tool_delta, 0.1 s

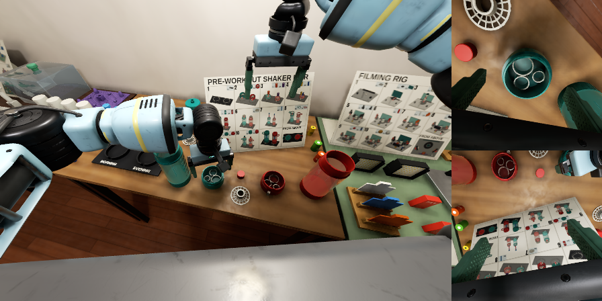R 118 211 370, 0 100 0, -100 0 -6, 110. L -47 446 278, -1 100 -1, -97 -1 -26, 110. Base. Camera 519, 0 77 63, 100 0 0

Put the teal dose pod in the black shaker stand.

R500500500 L498501507501499499500
